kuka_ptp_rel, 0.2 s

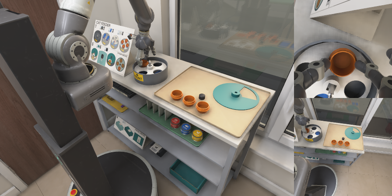R joints -5 35 4 115 7 34 -30, 540 115 92, 0 17 -98, 96 26 5, 49, tips 0 -38 176, 30 95 176, 0 35 178, -30 107 171. Torso joints 825. Base. Camera -212 -649 649, 54 56 -63, 66 -75 -9

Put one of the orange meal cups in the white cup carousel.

PTP_REL {A1 0.21, A2 1.07, A3 0.23, A4 -0.03, A5 0.49, A6 -1.18, A7 -0.05}
GRIP(33.8)
SET_thumb({thumb_x 0.0, thumb_y -3.3, thumb_z 1.1})
SET_middle({middle_x 0.0, middle_y 5.0, middle_z 1.1})
